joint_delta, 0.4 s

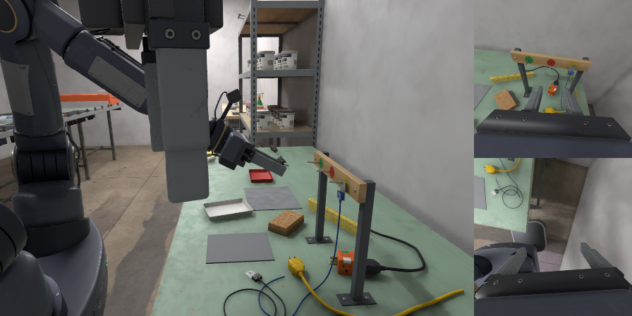R joints 21 -13 10 92 -18 96 -15, 290 -367 382, 0 0 -100, 0 -100 0, 110. L joints -79 46 -55 111 15 -9 10, 536 -54 257, 85 -23 -48, -25 -97 2, 41. Torso joints 501. Camera 266 -569 429, 32 91 -26, 94 -34 -1

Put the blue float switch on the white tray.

R500500500500500500501500 L552663569438557300534497
